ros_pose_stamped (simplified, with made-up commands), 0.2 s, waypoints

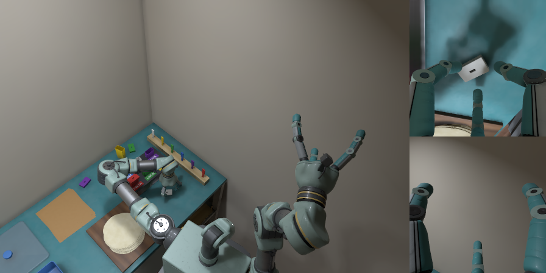R 229 -145 982, 96 21 18, 27 -86 -44, 142, tips 0 -82 147, 71 41 147, -71 41 147. L 342 413 48, 0 0 -100, 60 -80 0, 58, tips 0 37 146, 32 -18 147, -32 -18 147. Base. Camera -350 -123 1533, 58 29 -76, 52 -85 7
right_pose: {position: {x: 0.2295, y: -0.1452, z: 0.9816}, orientation: {x: -0.636, y: 0.078, z: -0.724, w: 0.257}}
right_gripper: {position: 0.1421}
right_thumb: {thumb_x: 0.0000, thumb_y: -0.0818, thumb_z: 0.1467}
right_index: {index_x: 0.0708, index_y: 0.0408, index_z: 0.1467}
right_middle: {middle_x: -0.0708, middle_y: 0.0408, middle_z: 0.1467}
left_pose: {position: {x: 0.3424, y: 0.4125, z: 0.0481}, orientation: {x: -0.948, y: -0.319, z: 0.001, w: 0.001}}
left_gripper: {position: 0.0577}
left_thumb: {thumb_x: 0.0000, thumb_y: 0.0371, thumb_z: 0.1463}
left_index: {index_x: 0.0318, index_y: -0.0184, index_z: 0.1468}
left_middle: {middle_x: -0.0317, middle_y: -0.0184, middle_z: 0.1465}
base: {forward: 0.0000, left: 0.0000, turn_left: 0.000}

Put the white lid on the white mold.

right_pose: {position: {x: 0.2293, y: -0.1454, z: 0.9815}, orientation: {x: -0.636, y: 0.078, z: -0.724, w: 0.257}}
right_index: {index_x: 0.0707, index_y: 0.0408, index_z: 0.1468}
right_middle: {middle_x: -0.0707, middle_y: 0.0408, middle_z: 0.1468}
left_pose: {position: {x: 0.3425, y: 0.4126, z: 0.0180}, orientation: {x: -0.946, y: -0.323, z: -0.001, w: 0.000}}
left_gripper: {position: 0.0499}
left_thumb: {thumb_x: 0.0000, thumb_y: 0.0331, thumb_z: 0.1463}
left_index: {index_x: 0.0273, index_y: -0.0159, index_z: 0.1468}
left_middle: {middle_x: -0.0282, middle_y: -0.0159, middle_z: 0.1465}
base: {forward: -0.0002, left: 0.0001, turn_left: -0.001}
